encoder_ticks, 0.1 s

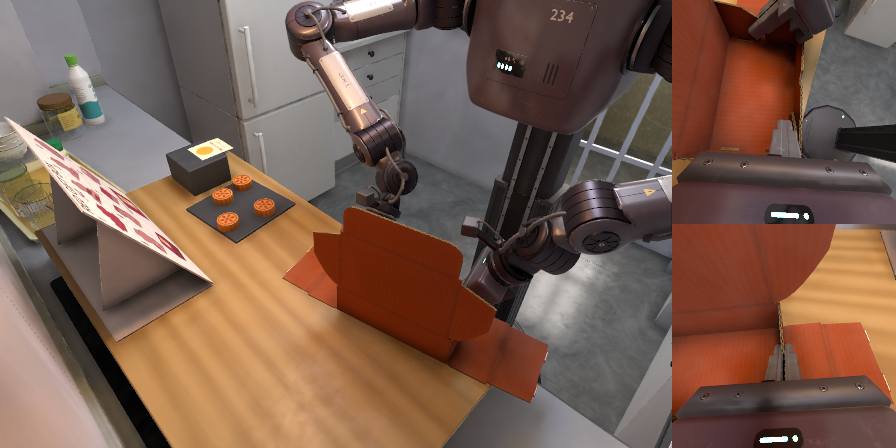R joints 81 36 -118 110 -24 -53 -53, 525 -62 116, 70 15 -70, 21 -98 0, 2. L joints 88 54 -115 112 -37 5 -113, 434 96 131, 7 -53 -85, -98 -20 5, 0. Torso joints 864. Camera 938 313 711, -54 -55 -64, -71 70 -1
2972,2453,711,3297,1775,1448,1441,2,3053,2662,741,3319,1624,2104,757,0,864

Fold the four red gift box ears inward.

2967,2449,717,3293,1766,1442,1449,1,3057,2676,740,3313,1626,2111,737,0,864
